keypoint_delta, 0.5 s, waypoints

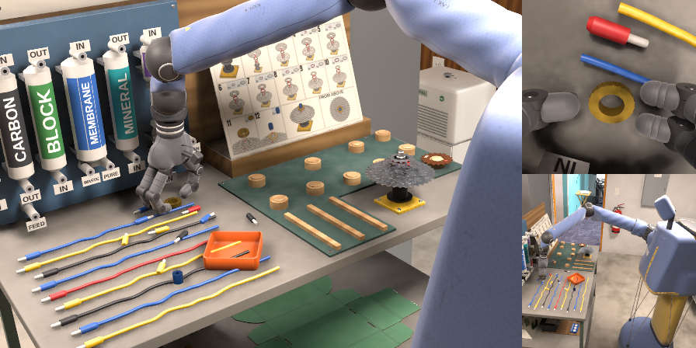R -235 692 1409, -7 99 11, -64 3 -77, 48, tips 0 -36 158, 15 35 161, -15 34 160. Camera 1521, -2 41 91, 100 5 0

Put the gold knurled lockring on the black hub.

R500506500494501495504500507t500508500i500491499m500495500
